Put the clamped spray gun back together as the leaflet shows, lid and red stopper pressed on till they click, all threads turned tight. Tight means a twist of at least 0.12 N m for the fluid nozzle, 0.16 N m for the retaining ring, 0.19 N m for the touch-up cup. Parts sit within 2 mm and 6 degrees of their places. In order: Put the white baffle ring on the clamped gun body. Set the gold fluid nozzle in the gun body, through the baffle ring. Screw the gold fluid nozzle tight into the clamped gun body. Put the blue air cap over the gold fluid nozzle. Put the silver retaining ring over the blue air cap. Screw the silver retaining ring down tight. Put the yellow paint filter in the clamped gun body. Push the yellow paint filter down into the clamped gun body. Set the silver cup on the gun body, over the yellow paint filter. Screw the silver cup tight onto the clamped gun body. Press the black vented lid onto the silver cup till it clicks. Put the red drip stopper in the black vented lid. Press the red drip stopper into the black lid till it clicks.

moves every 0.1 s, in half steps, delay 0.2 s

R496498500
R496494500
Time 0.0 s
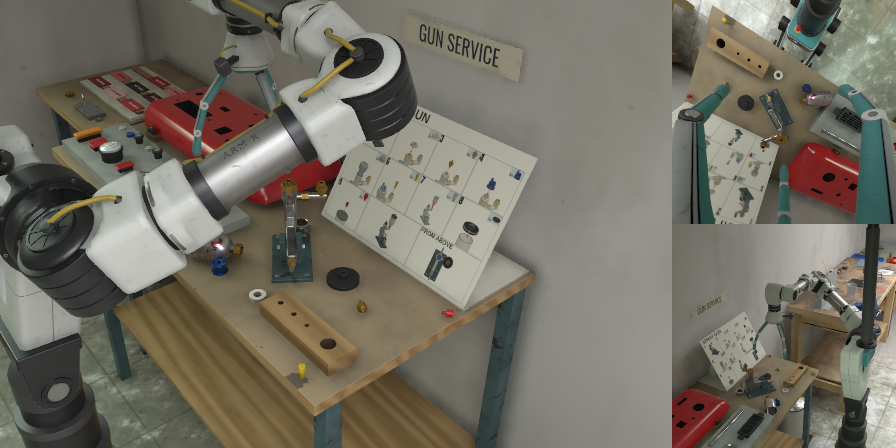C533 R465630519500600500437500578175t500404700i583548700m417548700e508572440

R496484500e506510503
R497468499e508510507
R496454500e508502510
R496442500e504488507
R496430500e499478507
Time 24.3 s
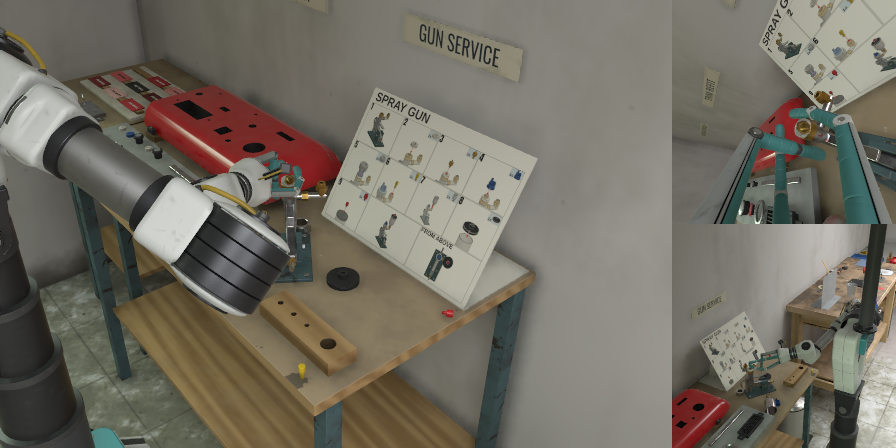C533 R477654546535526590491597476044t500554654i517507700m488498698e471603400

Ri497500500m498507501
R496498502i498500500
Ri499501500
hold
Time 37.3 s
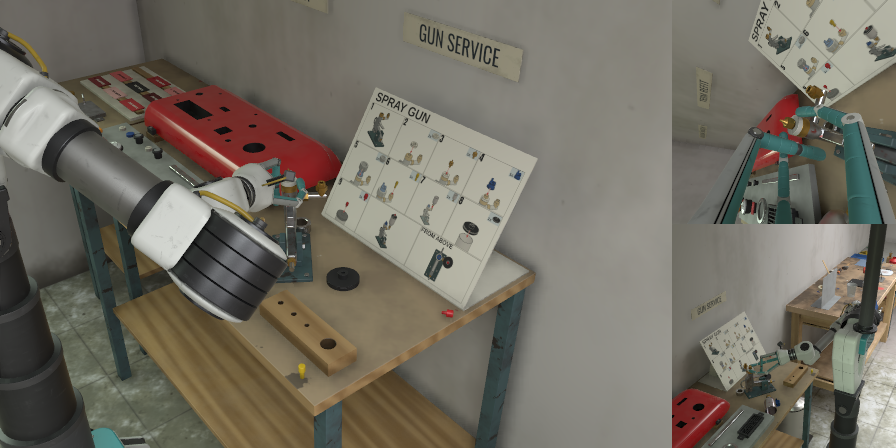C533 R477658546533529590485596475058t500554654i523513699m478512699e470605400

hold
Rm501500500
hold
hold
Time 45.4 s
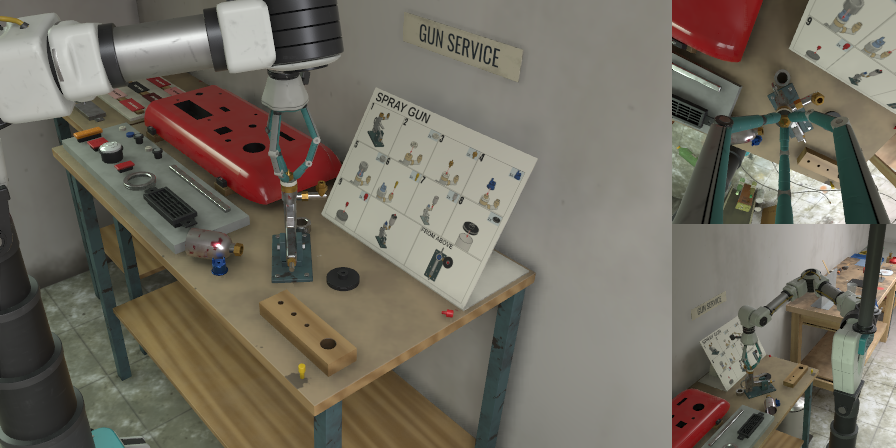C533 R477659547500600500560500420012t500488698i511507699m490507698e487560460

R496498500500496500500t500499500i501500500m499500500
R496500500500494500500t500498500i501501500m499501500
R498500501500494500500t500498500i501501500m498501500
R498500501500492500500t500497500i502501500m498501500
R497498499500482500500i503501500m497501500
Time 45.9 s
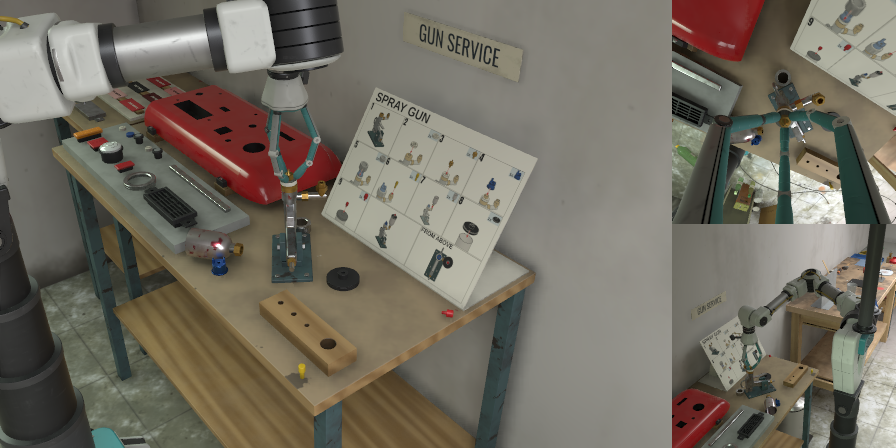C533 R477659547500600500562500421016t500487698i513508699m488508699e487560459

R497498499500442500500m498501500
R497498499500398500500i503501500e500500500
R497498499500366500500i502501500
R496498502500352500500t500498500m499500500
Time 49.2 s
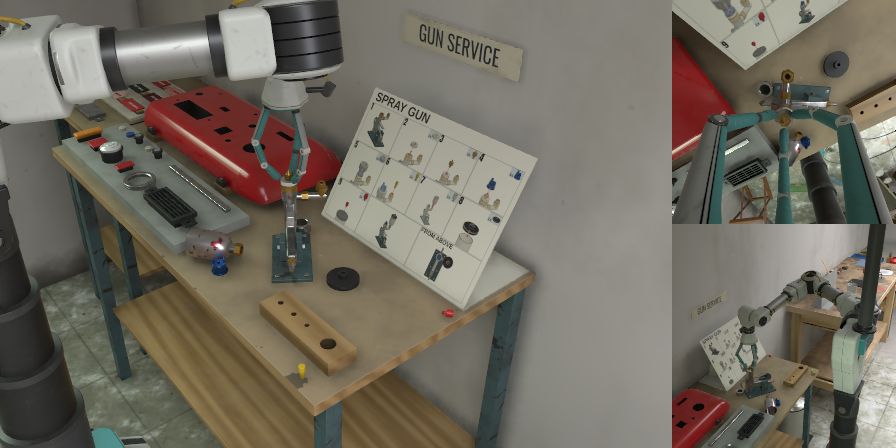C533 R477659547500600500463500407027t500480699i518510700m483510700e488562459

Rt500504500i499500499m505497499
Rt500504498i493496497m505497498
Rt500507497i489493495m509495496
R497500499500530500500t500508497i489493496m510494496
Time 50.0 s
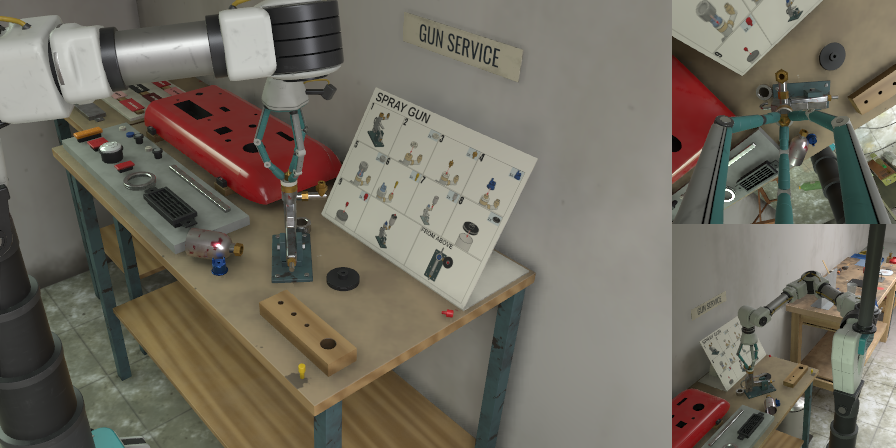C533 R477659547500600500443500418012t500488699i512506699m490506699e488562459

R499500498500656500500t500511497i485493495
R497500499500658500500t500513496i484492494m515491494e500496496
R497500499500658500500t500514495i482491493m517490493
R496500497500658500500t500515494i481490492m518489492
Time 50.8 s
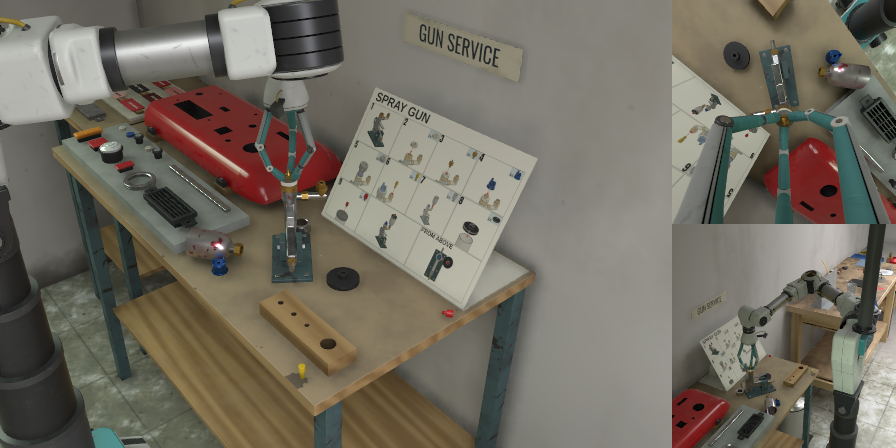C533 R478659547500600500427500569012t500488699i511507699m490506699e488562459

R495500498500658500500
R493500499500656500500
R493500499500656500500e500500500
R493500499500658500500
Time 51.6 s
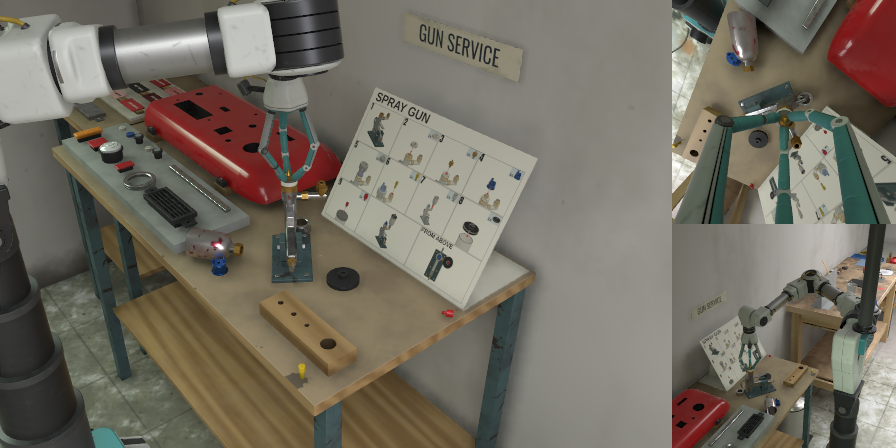C533 R477659546500600500581500559012t500488699i511506699m490506699e487561459

R495500503500656500500
R495500503500658500500e499496503
R495500503500658500500
R495500503500628500500
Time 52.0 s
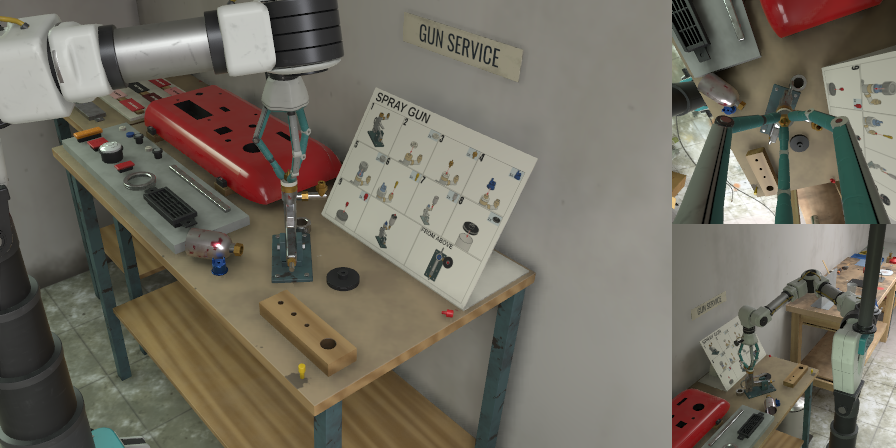C533 R477659546500600500597500476012t500488699i511507699m490506699e487561459

R496500502500580500500
hold
hold
hold
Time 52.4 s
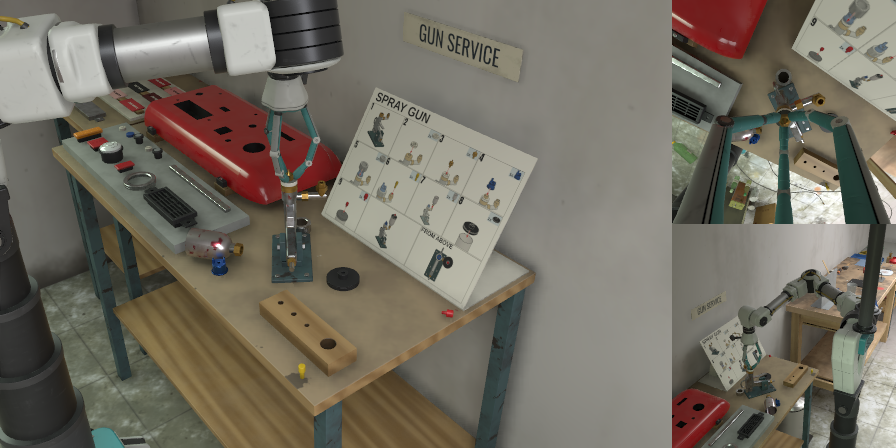C533 R477659547500600500562500422012t500488699i512506699m490506699e487560459

Ri481492493m517487492
Rt500510497i486494495m512491495
R496500502500498500500t500503499i496498499m504498499
R496500502500494500500t500499500i501500500m500501500
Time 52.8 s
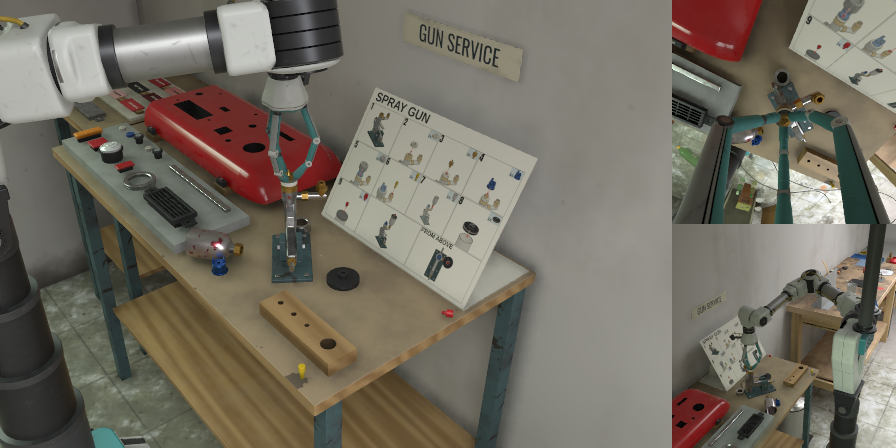C533 R477659547500600500560500420012t500488699i511507699m490505699e487561459

R496500502500492500500t500499500i502500500m499501500
R496502502500492500500t500498500i502500500m499501500
R496500500500492500500t500498500i503500500m498501500
R496500500500482500500t500495500i505502500m495503500
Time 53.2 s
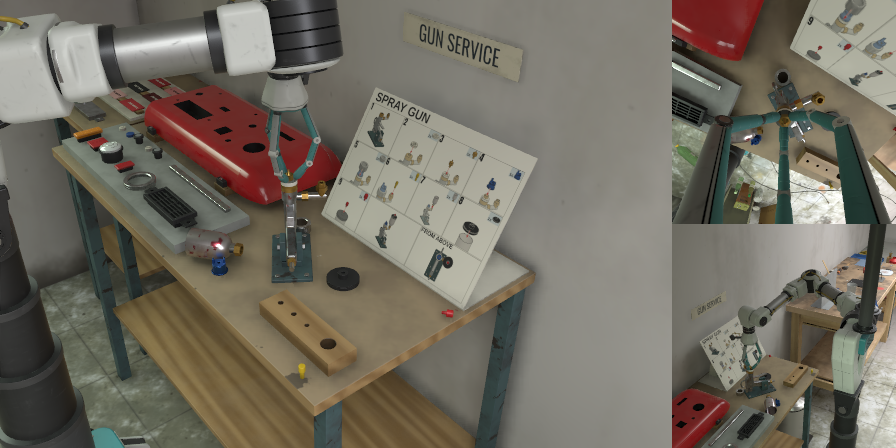C533 R477659547500600500562500421015t500486699i513508699m488507699e487561459

R496500500500442500500i506502500m493504500e500498500
R498500501500396500500t500497500i505503501m493504501
R498498501500364500500m497502501
R498496501500350500500t500499501i500500501m500500501e501504497
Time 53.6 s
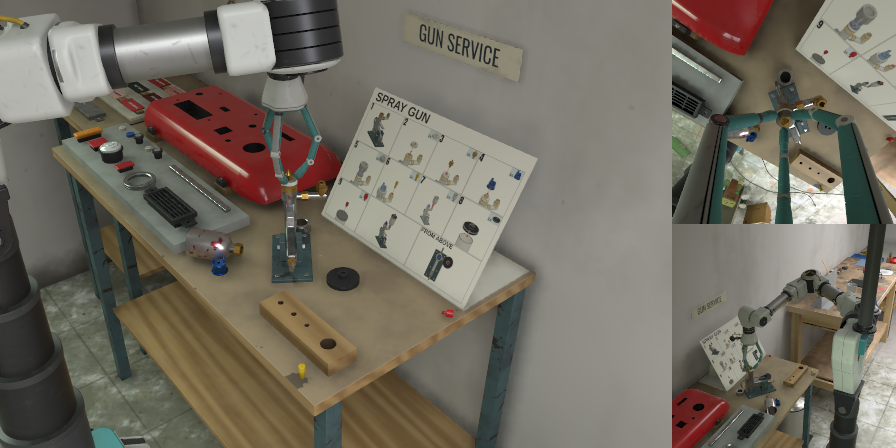C533 R477659547500600500574500433026t500481699i518510699m483510699e487561459

R497496499500346500500i498499500m502499500
R497496499500344500500t500499500e501498493
R496496500500344500500i499500500
R498496501500344500500
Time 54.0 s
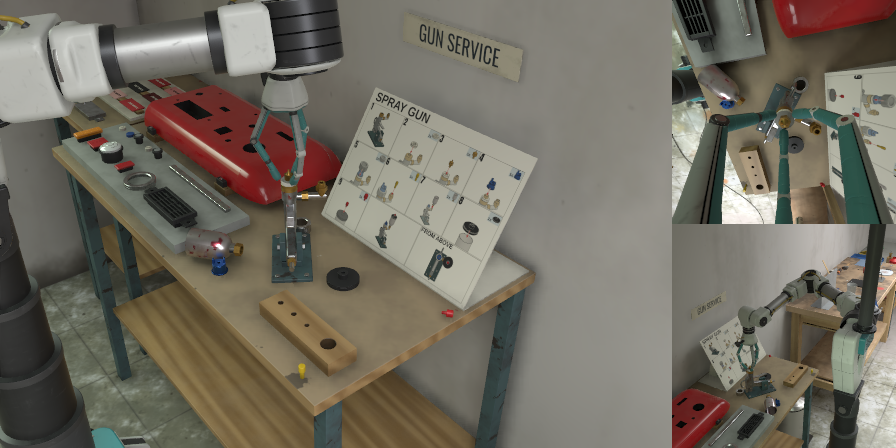C533 R477659547500600500600500509028t500480700i518510700m482510700e487561459

R498496501500344500500e501504497
R498496501500344500500
R498496501500344500500e500500500
R496496500500344500500
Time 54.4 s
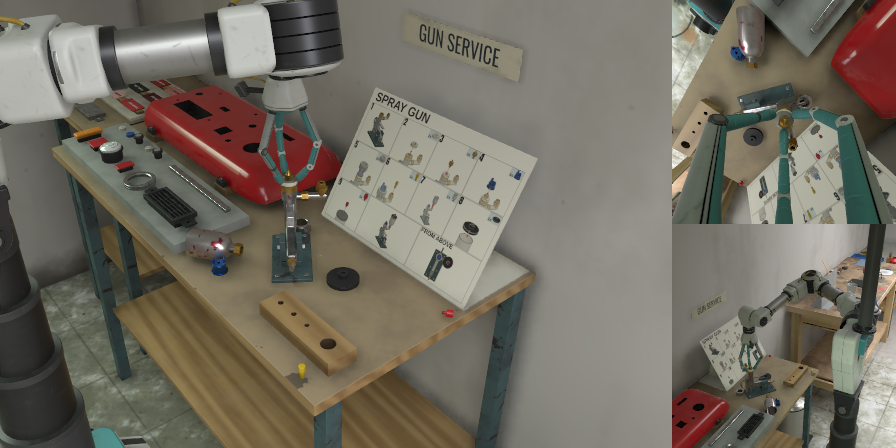C533 R477659547500600500557500582028t500480699i518510700m482510700e487561459

R496496500500346500500e500500500
R496498500500346500500
R498498501500344500500
R498498501499344498500e500500500
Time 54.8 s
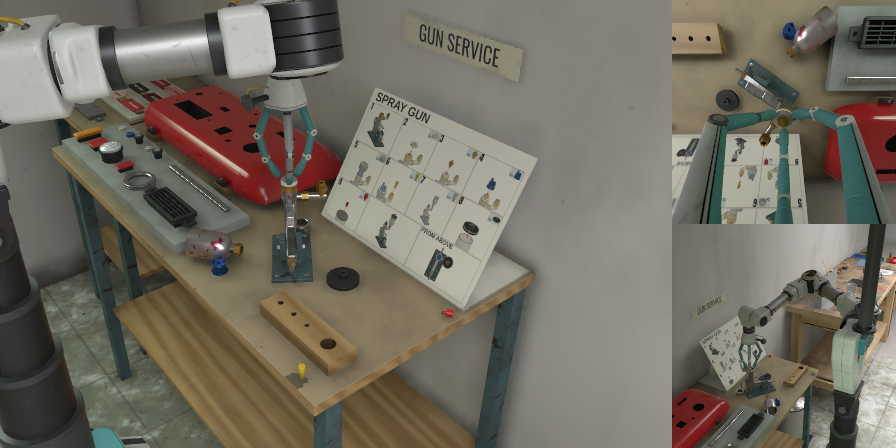C533 R477659547500600500475500597028t500480699i518510700m482510700e488561459

R498498501499344498500
R497498499499344498500
R496498500500344500500e501504497
R496498500500344500500
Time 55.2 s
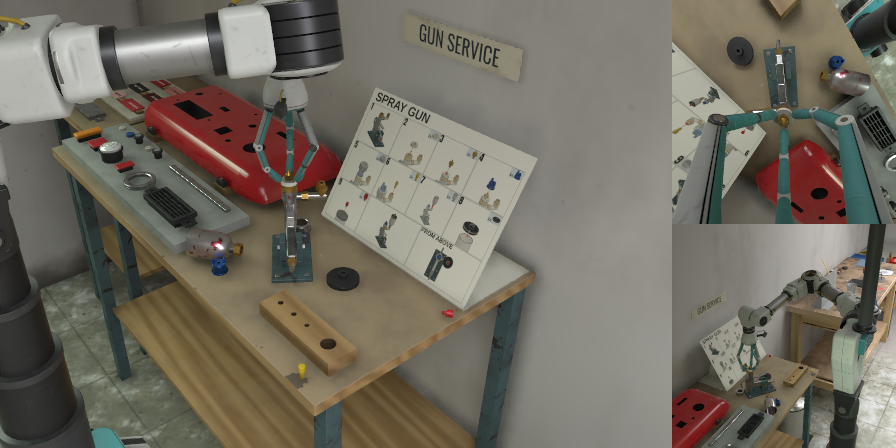C533 R477659547500600500410500543028t500480699i518510700m482510700e488561459

R497498499500344500500e500500500
R498496501500344500500
R497496499500344500500
R496496502500356500500e501504497
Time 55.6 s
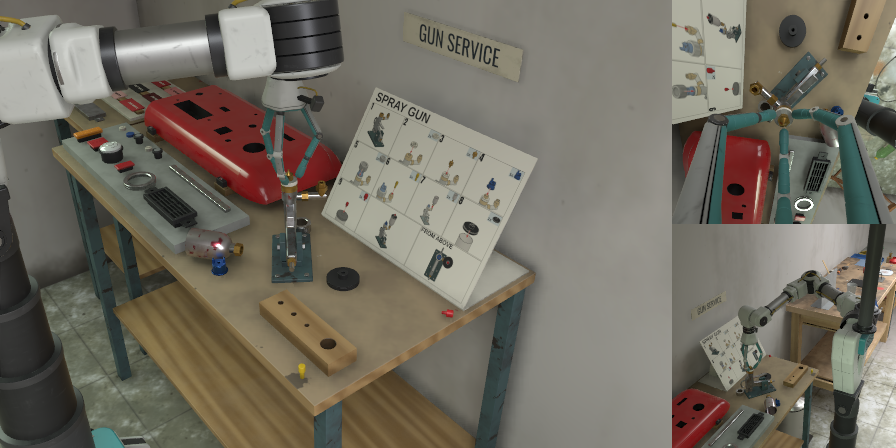C533 R477659547500600500409500459028t500480699i518510700m482510700e488562459

R497498499500398500500
R497498499500444500500
hold
hold
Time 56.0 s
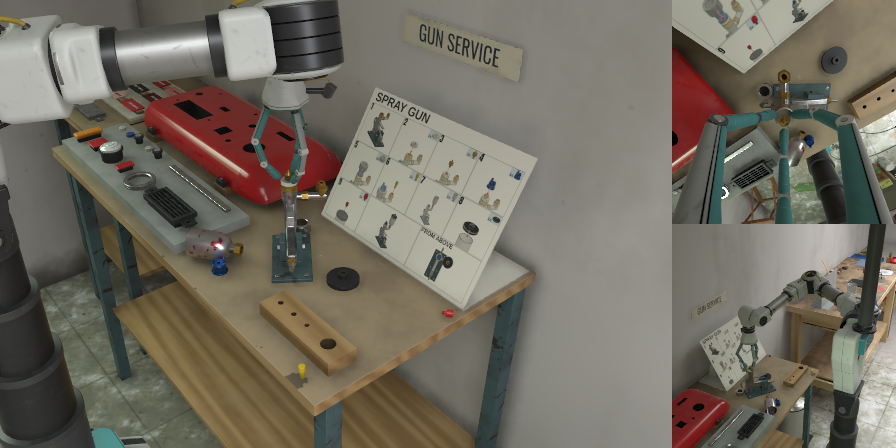C533 R477659547500600500459500409028t500480699i518510700m482510700e488562459

hold
hold
Rt500506500i494497500m505497500
Rt500510500i491495500m509495500
Rt500504499i494496498m506497498
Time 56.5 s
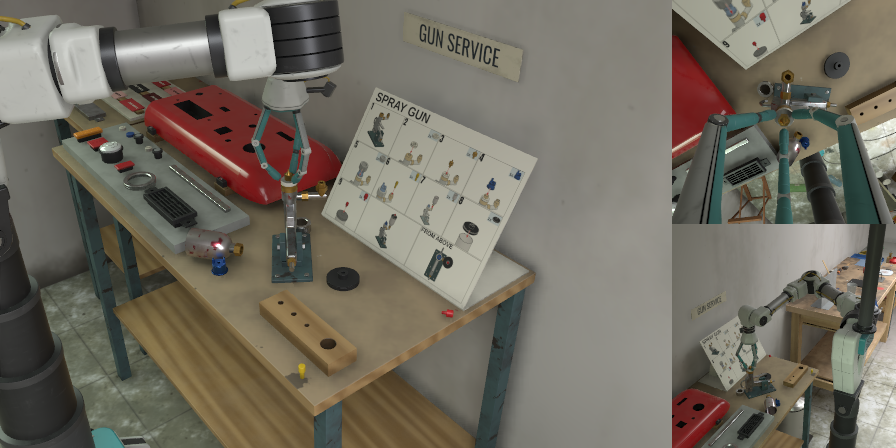C533 R477659547500600500464500407028t500480699i518510700m483510700e488562458

Rt500500501i499499500m501499500
Rt500505499i494497498m505497498
R496498502t500511497i487492496m512493496
Rt500516494i480488492m519489492
Ri480488491m519489492
R496498500499530498500
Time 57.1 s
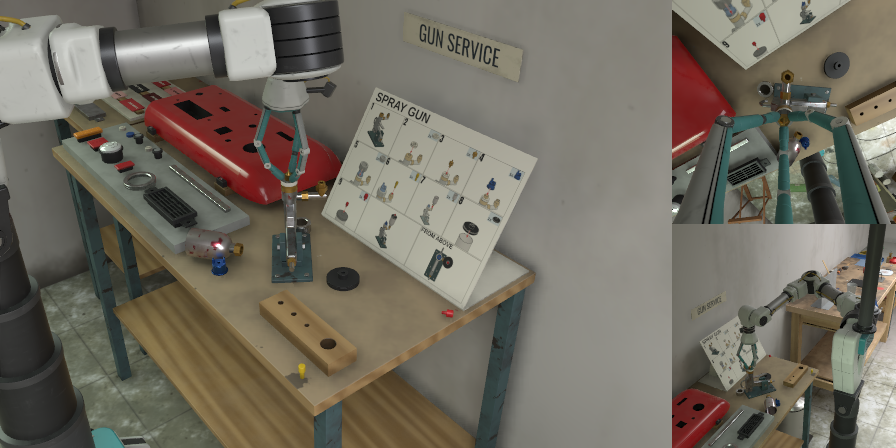C533 R477659547500600500464500407012t500487699i511507699m489506699e488562458

R496500500499578498500e500500500
R496500500499620498500
R497500499500644500500e500498500
R497500499500654500500
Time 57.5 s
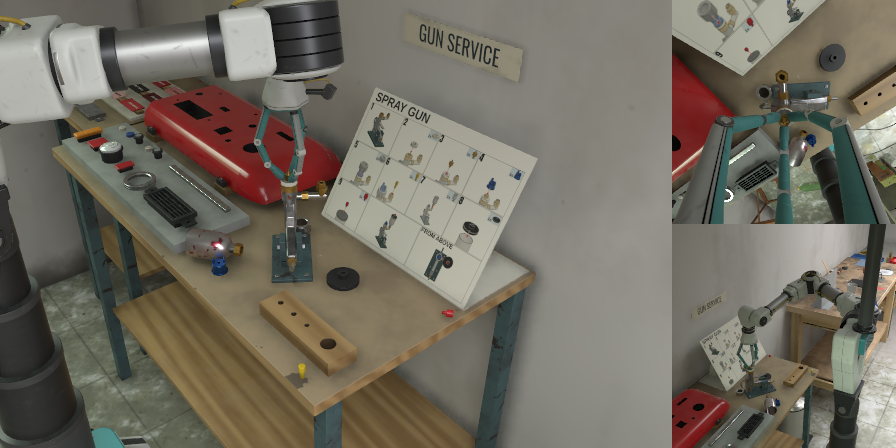C533 R477659547500600500444500417012t500488699i511506699m490506699e488562459

R497500499502656499500
R496500500502658499500e500500500
R496500500500658500500
R496500500500658500500
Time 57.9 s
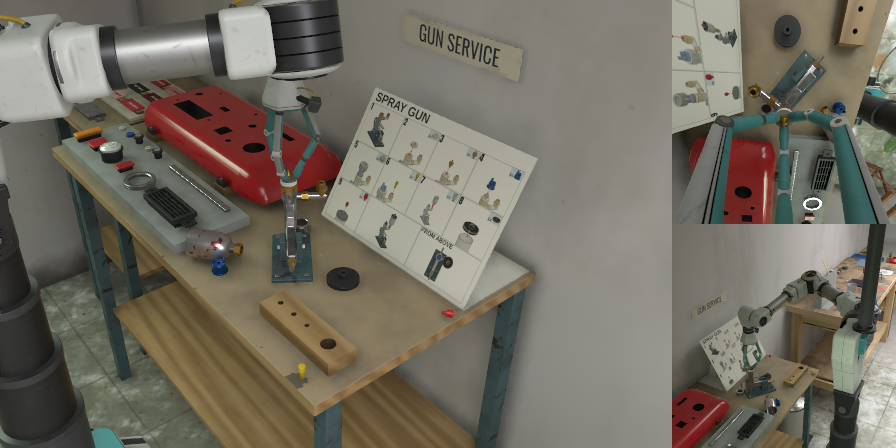C533 R477659547500600500401500487012t500488699i511506699m490506699e488562459

R496500500500658500500i480490492e500502500
R495500498500658500500
R495500498500658500500e500500500
R495500498500658500500
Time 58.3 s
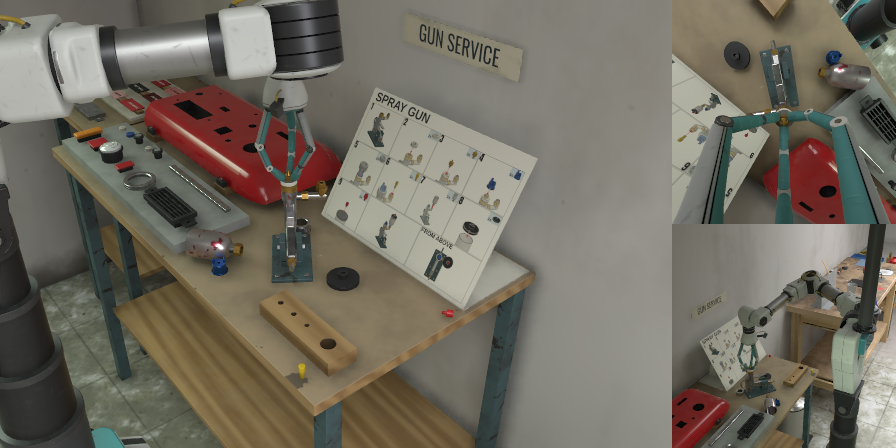C533 R477659547500600500427500568012t500488699i511506699m490506699e488562459

R496500500500658500500e500500500
R496500500500658500500
R494500501500658500500e499498503
R494500501500658500500
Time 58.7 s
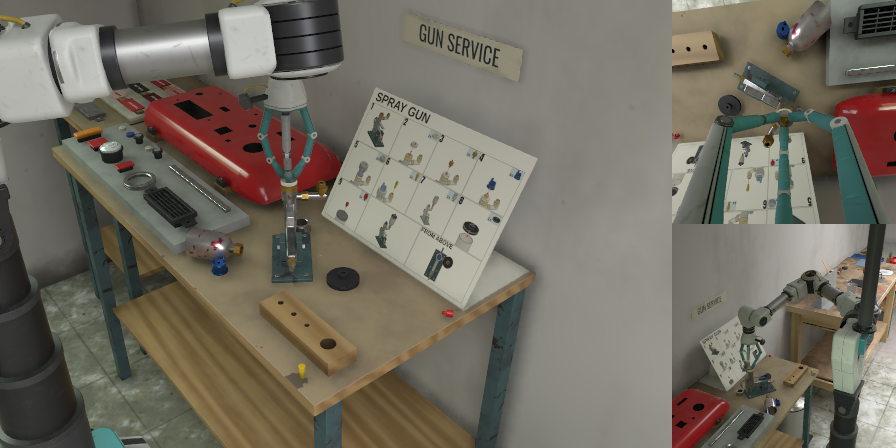C533 R477659547500600500506500600012t500488699i510506699m490506699e488562459

R494500501500658500500
R494500501500656500500e500500500
R494500501500656500500
R494500501499658498500
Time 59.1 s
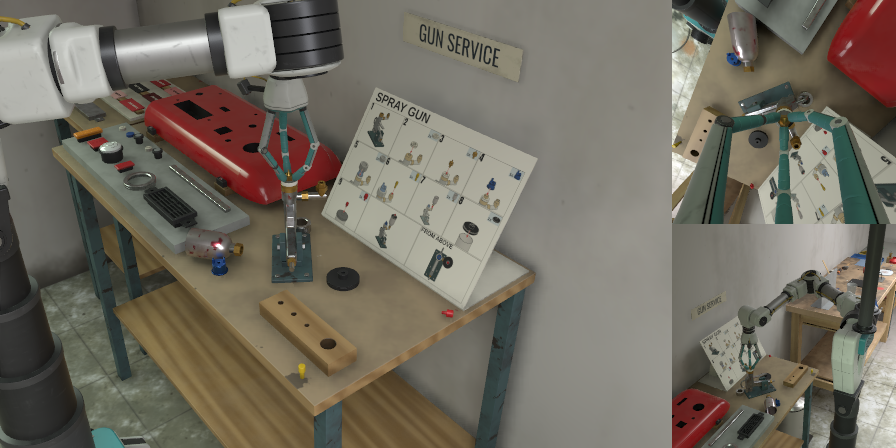C533 R477659547500600500581500559012t500488699i510507699m490506699e487561459

R494500501499658498500e500500500
R496500500500658500500
R496500500502656499500e500494496
R496500500502628499500
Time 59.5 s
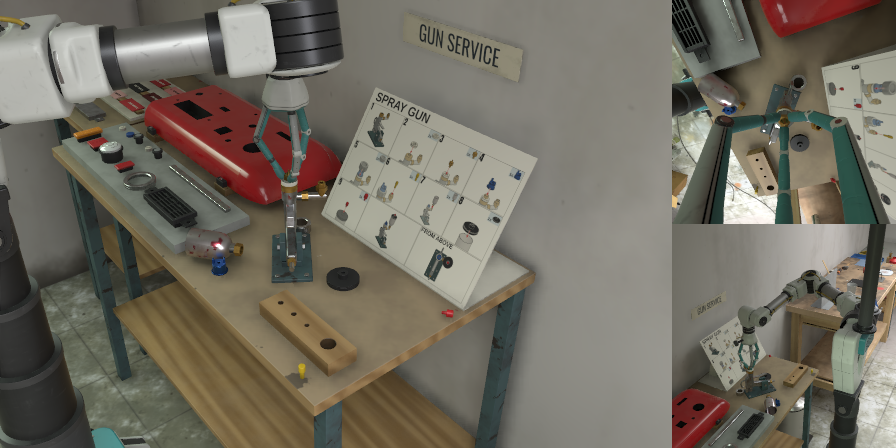C533 R477659547500600500597500476012t500488699i511507699m490506699e487561459

R496500500500580500500
hold
hold
hold
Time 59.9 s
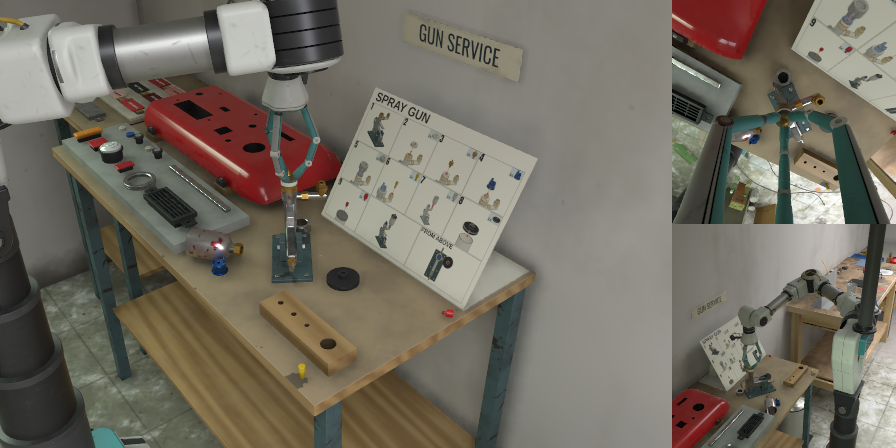C533 R477659547500600500562500422012t500488699i511506699m490506699e487560459

Rt500513496i480491492m518488492
Rt500509497i486493495m513491495
R496500502500498500500t500503499i496498499m504497499
R495500503500496500500t500499500i501500500m500501500
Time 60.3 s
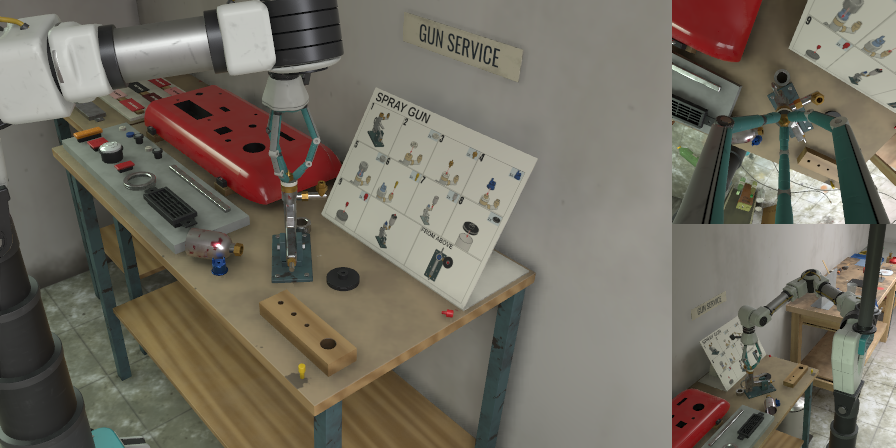C533 R477659547500600500560500420012t500488699i511506699m490506699e487560459

R496502502500492500500t500499500i501500500m499501500
R496502502500492500500t500498500i502500500m498501500
R496502500500492500500t500498500i502500500m498501500
R496500500500482500500t500495500i505502500m495503500
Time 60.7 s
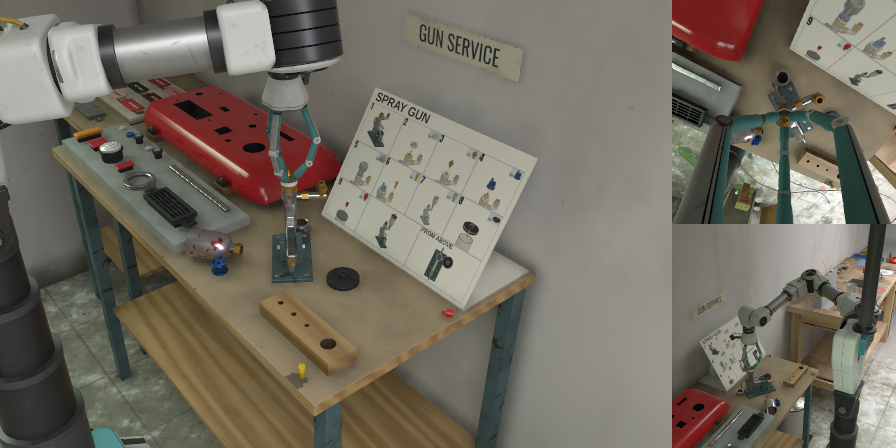C533 R477659547500600500561500421015t500486699i512508699m488507699e487560459

R496500500500442500500i506503500m494503500
R497500499500396500500t500497500i507503501m493503501e501502497
R498498501500364500500m496501501
R498496501500350500500i501500501m500500501
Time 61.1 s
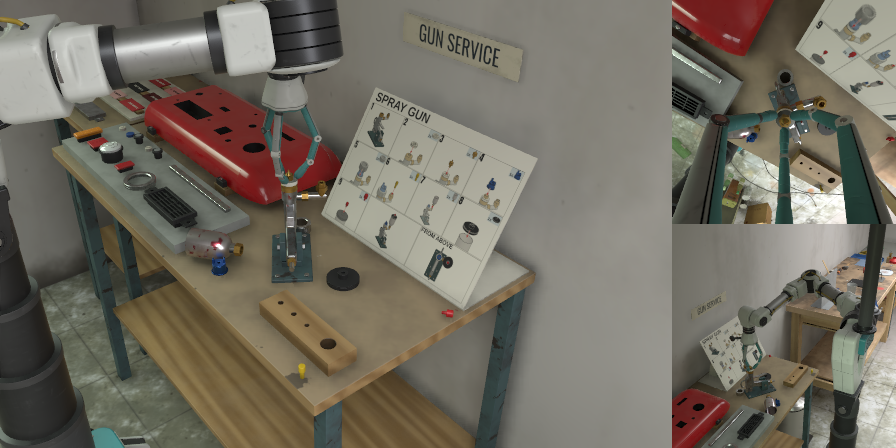C533 R477659547500600500574500433025t500481699i516510698m483510699e487561459

R496496502500346500500t500499500i499499500e501504497
R497496499500346500500i498499500
R497496499500346500500e500500500
R497496499500346500500
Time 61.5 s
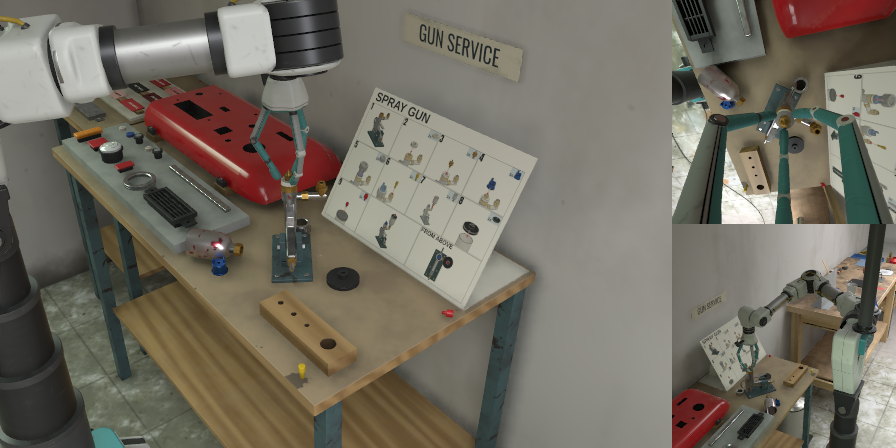C533 R477659547500600500600500508029t500480699i519510700m482510700e487561459

R496496502500344500500
R496496502500344500500e501504497
R496496502500344500500
R498496501500346500500e500500500
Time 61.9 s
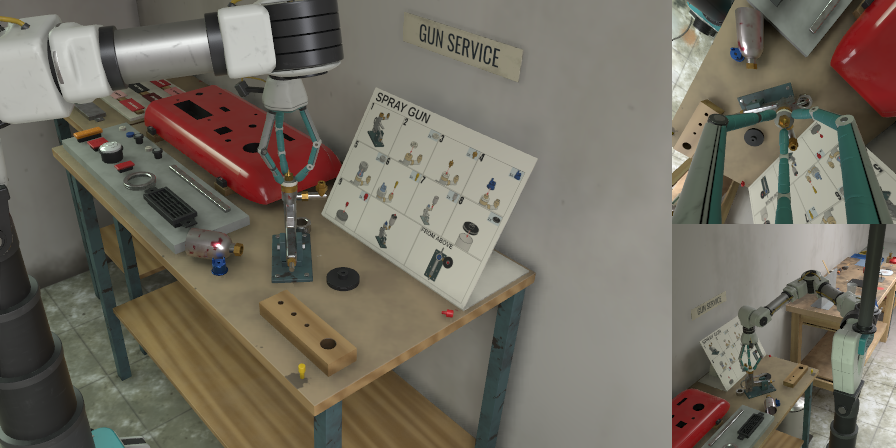C533 R477659547500600500558500581028t500480699i518510700m482510700e487561459

R497498499500346500500
R497498499500346500500e500502500
R497498499500346500500
R496496500500344500500e500500500
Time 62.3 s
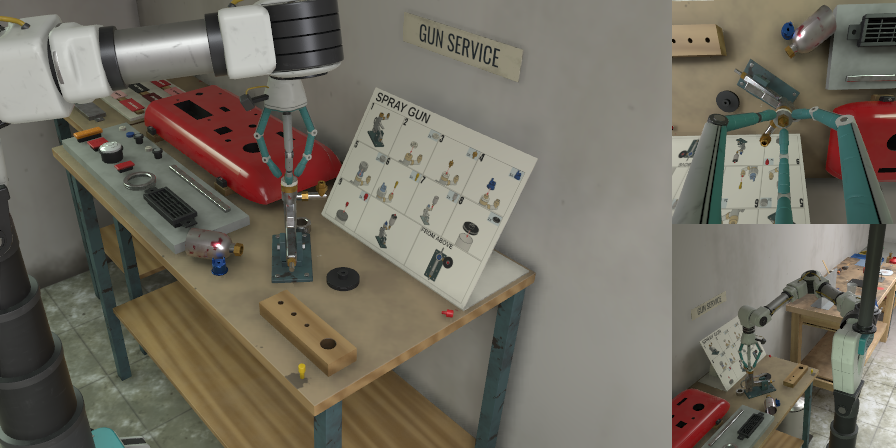C533 R477659547500600500476500597028t500480699i518510700m482510700e488562459

R496496502500344500500
R496498502499344498500e500500500
R498498501499346498500
R497498499499346498500e500500500
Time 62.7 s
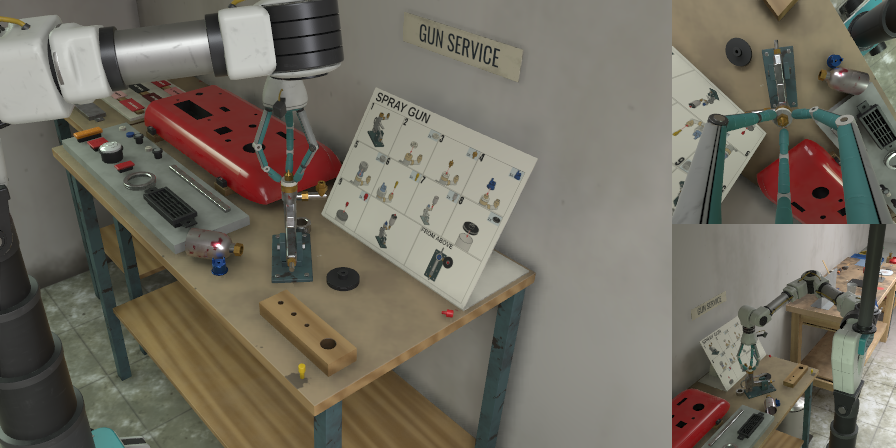C533 R477659547500600500411500545028t500480699i518510700m482510700e488562459

R497498499500346500500
R497498499500344500500
R496498500500344500500e501504497
R497498499500356500500
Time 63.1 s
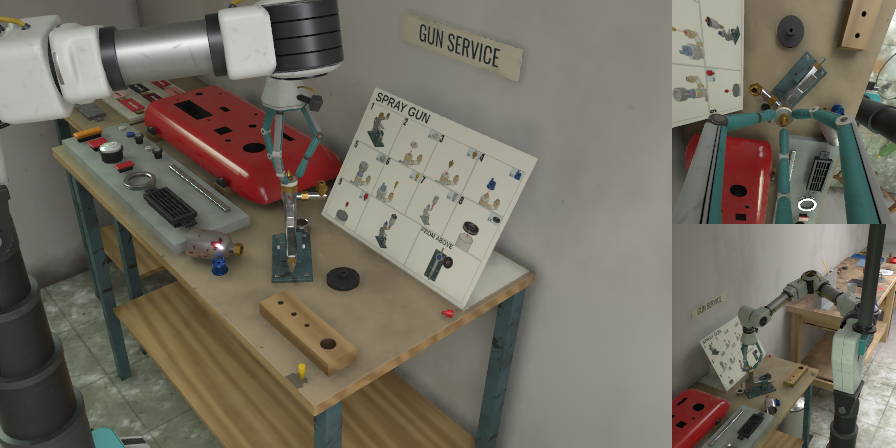C533 R477659547500600500408500462028t500480699i518510700m482510700e488562459

R496498500500398500500
R497498499500444500500
hold
R497498499
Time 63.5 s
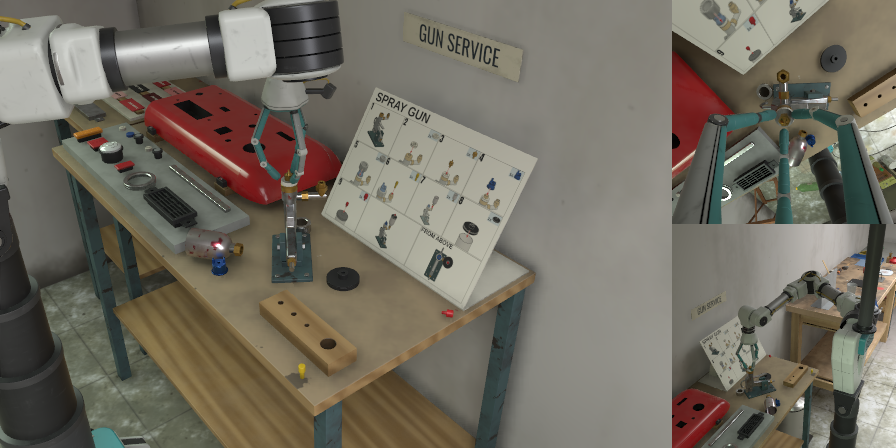C533 R477659547500600500457500410028t500480699i518510700m482510700e488562459

hold
Ri499500500m501499499
Rt500505500i494497500m505497499
Rt500510500i491495500m505497500
Rt500505500i496497500
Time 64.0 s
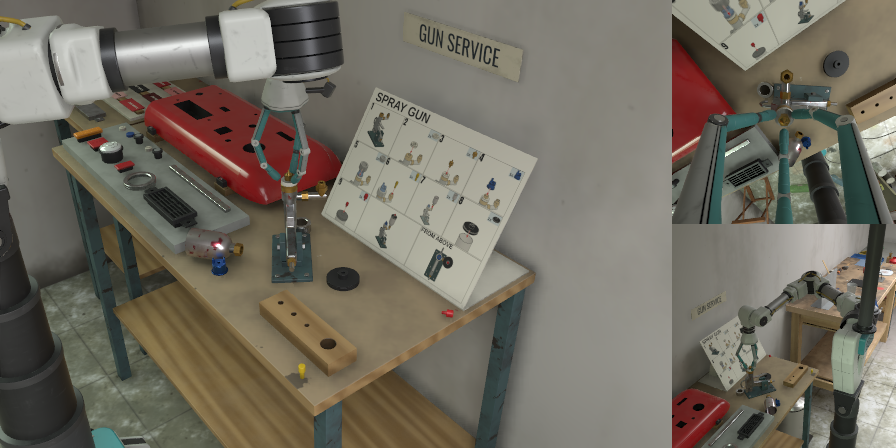C533 R477659547500600500461500408028t500480699i518510700m482510700e488563458

Rt500504500i499500500m504498500
Rt500501500i498499499m501499500
Rt500507498i490494496m508496497
Rt500512495i483490493m514492494
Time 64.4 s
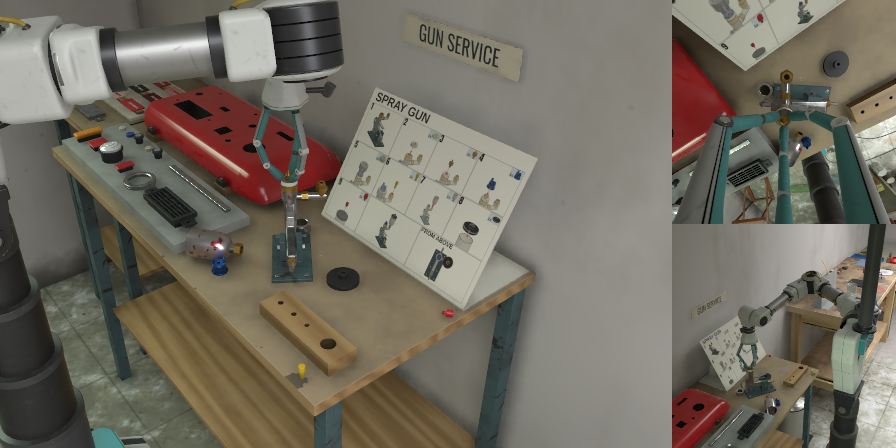C533 R477659547500600500461500408016t500486700i513507700m488507700e488563458

Rt500511496i485491494m512493495
R496498500500530500500
R496498500500574500500e500500500
R496500500500616500500
R497500499500640500500e499496503
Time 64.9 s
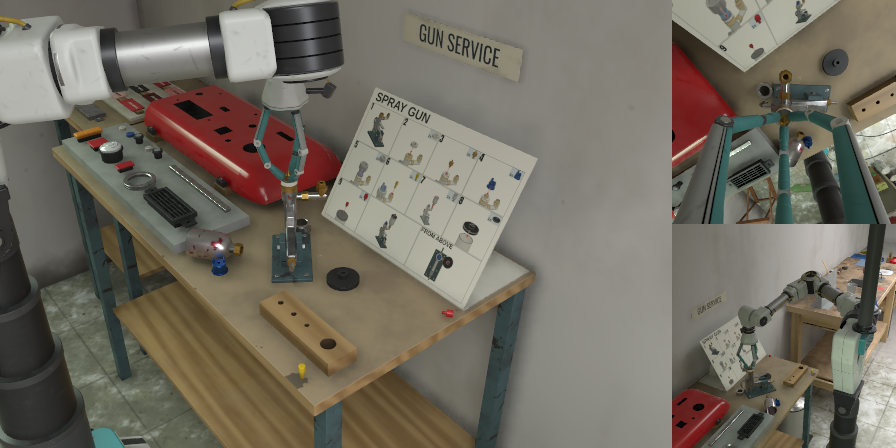C533 R477659547500600500455500411012t500488699i511507699m490506699e488563458

R497500499499648498500
R497500499499650498500t500512496i484492494m513492495
R496500500500650500500t500513495i482491493m515491494e500500500
R495500498500652500500t500515495i480490492m517490493
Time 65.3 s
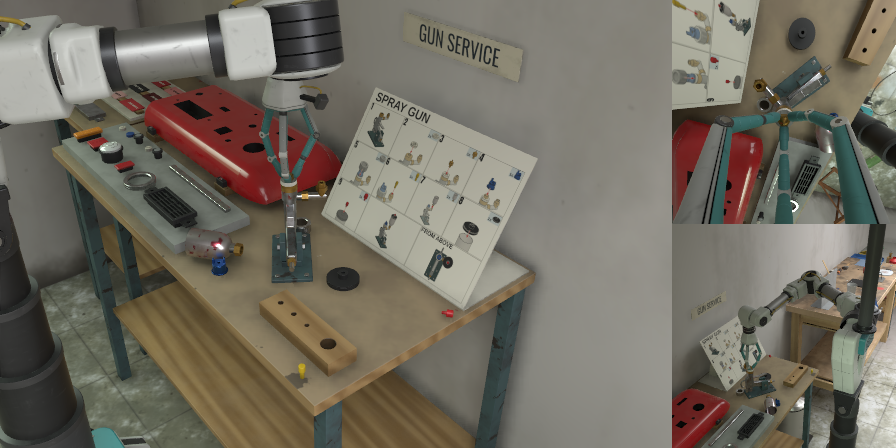C533 R477659547500600500406500466012t500487699i511506699m490506699e488562459

R495500498500652500500
R495500498500652500500e500500500
R495500498500650500500i482490493
R495500498500650500500
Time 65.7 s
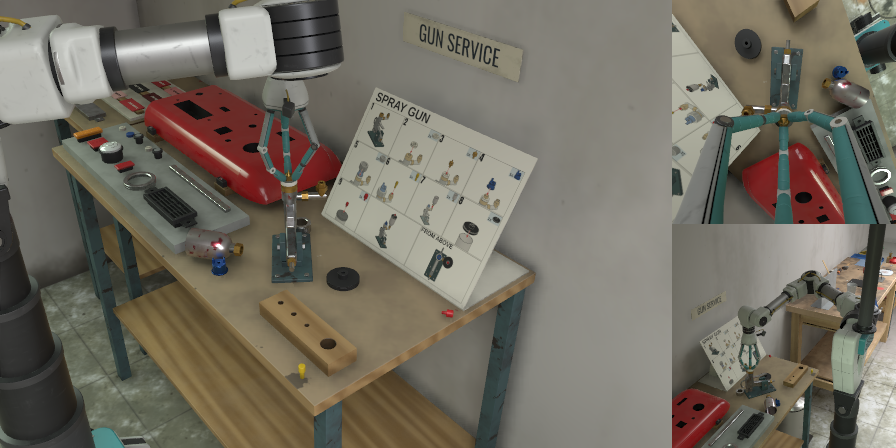C533 R477659547500600500412500547012t500488699i510506699m489506699e488562459

R495500498499652498500e500500500
R495500498499652498500
R493500499499652498500
R494500501500650500500i482488492e500500500
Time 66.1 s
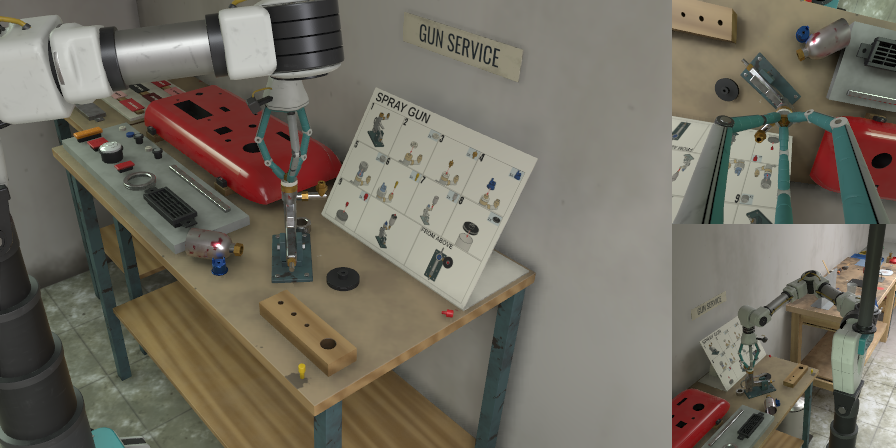C533 R477659547500600500477500597012t500488699i510507699m489506699e488562459

R494500501502622499500
R494500501500576500500
hold
R494500501500512500500i480491492m516487492
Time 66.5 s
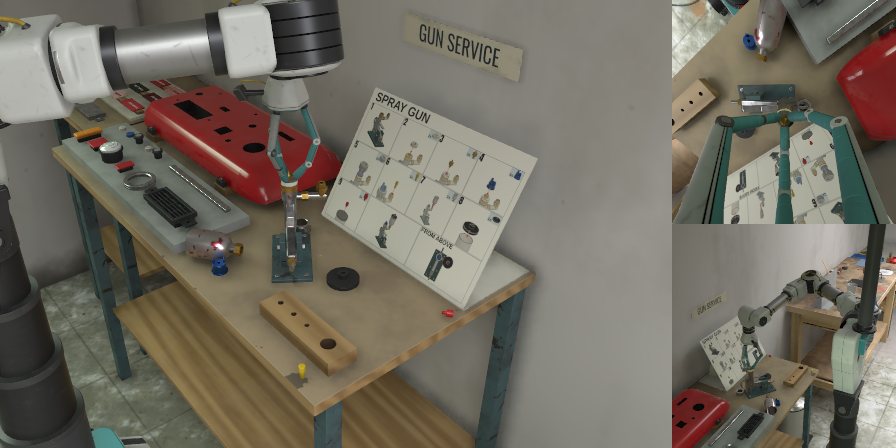C533 R477659546500600500551500586012t500488699i511506699m490507699e487561459

hold
hold
hold
R494500501500526500500t500516494i476489490m520484490
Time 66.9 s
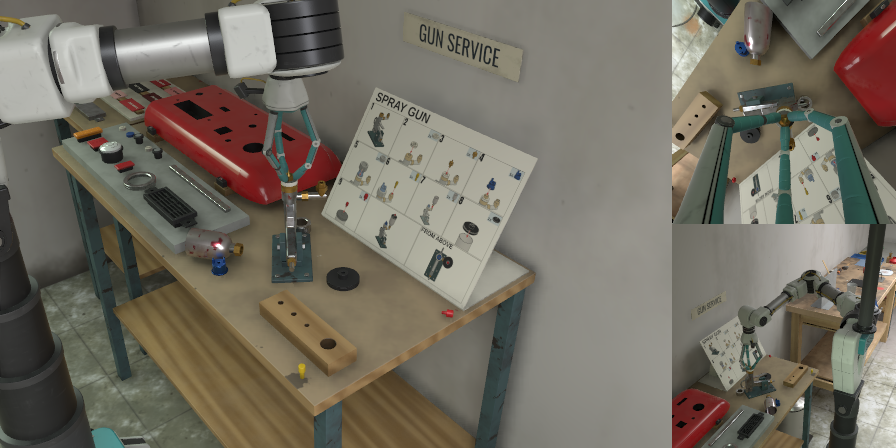C533 R477659546500600500559500581012t500489699i511506699m490508699e487561459

R494500501500554500500t500522491i470486486m526480486
R494500501500578500500i468485485m527479485
R495500503500584500500t500522491e500500500
R495500503500584500500i467487485m526478485
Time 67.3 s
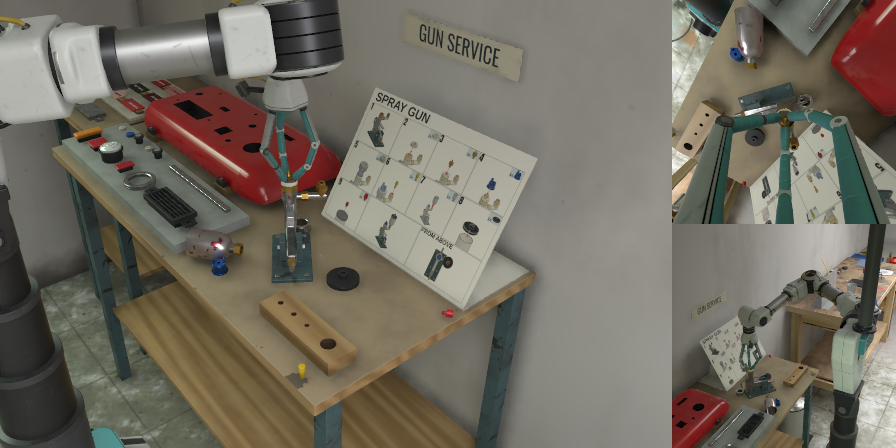C533 R477659546500600500572500570011t500489698i511505699m491508699e487561459

R495500503500582500500i466488485m525477485
R495500503500580500500i465490485m524476485
R496500505500576500500i465491485m523475485e500502500
R496500505500570500500i464493485m521473486
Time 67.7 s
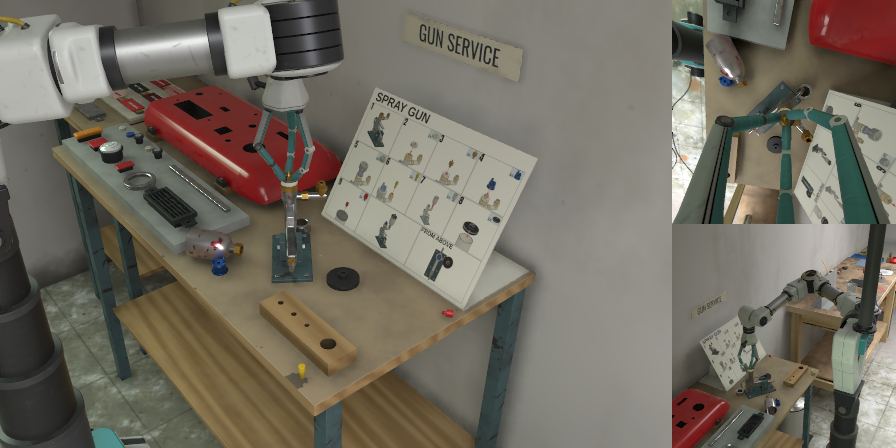C533 R477659546500600500595500530011t500489698i513503699m493509698e487561459

R496500505499562498500
R496500505499542498500i462495485m519471486
R497500506500524500500i461497485m518470486
Rt501523490m517469485
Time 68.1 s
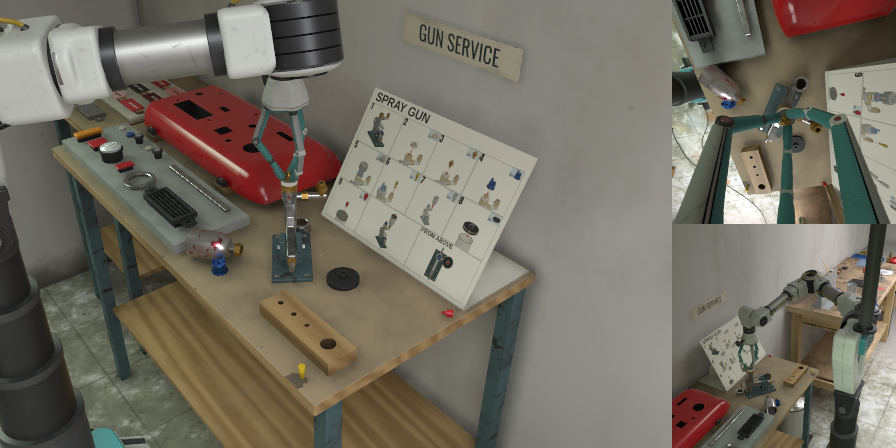C533 R477659546500600500600500493012t500489698i514501699m495510698e487561459

R497500504500504500500t501523490i461499485m517467485
Rt501522491i466500486m520466484
hold
Rt500511496i485497494m513486494
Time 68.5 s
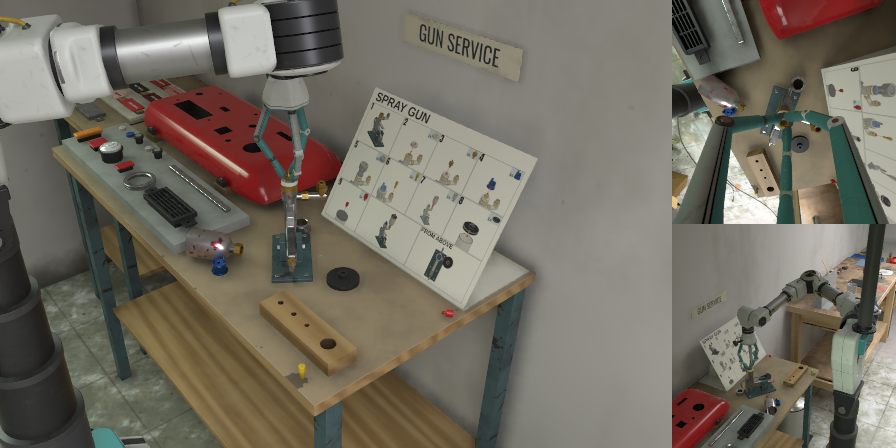C533 R477659548500600500599500486010t500490698i509502698m490511699e487561460

Rt500499500i500499500m500500501
Ri500501500m499500500
Rt500499500i500501500m498500500
Rt500499500i500502500m497500500
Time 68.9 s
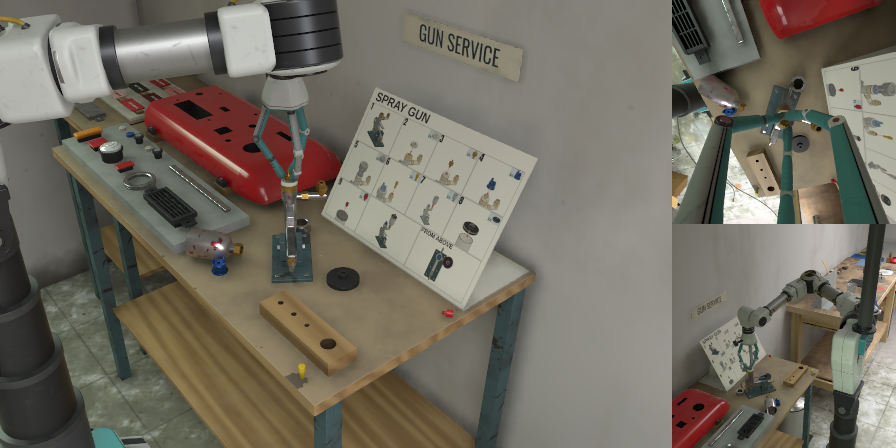C533 R477659547500600500599500486013t500488698i511502699m491513699e487561459

Rt500498500i501502500m496500500
Rt500492500i507508500m491500500
Rt500492501i508510501m490499501
Rt500495501i507511501m492499501
Ri506508502m499498501
